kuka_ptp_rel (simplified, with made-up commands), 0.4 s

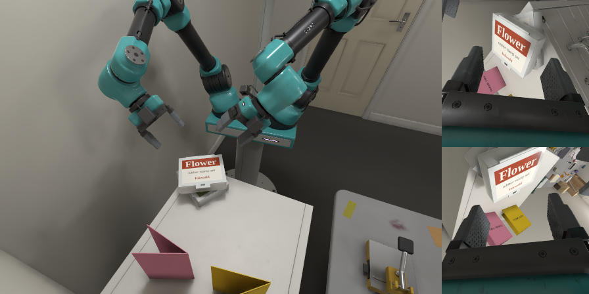R joints -8 26 85 26 62 -38, 632 -153 1143, 10 69 -71, -60 62 52, 80. L joints -25 20 105 23 31 29, 567 16 1138, 30 -64 -71, -30 64 -71, 80. Camera 1049 134 1550, -69 -22 -69, -30 95 0

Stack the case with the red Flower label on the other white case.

R: PTP_REL {A1 0.09, A2 -0.59, A3 0.21, A4 -0.08, A5 0.37, A6 0.11}
L: PTP_REL {A1 -0.43, A2 -0.60, A3 0.33, A4 -0.46, A5 0.12, A6 0.83}
